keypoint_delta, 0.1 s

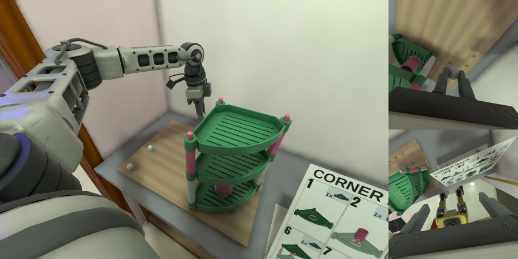R 306 43 113, 0 100 0, 76 0 -65, 110. L 27 331 492, 18 98 -4, 23 0 97, 22. Base. Head 40 39. Camera 551, 0 64 77, 100 0 0

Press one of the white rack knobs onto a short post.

R500500500 L506450497495500475502500518 B500500500
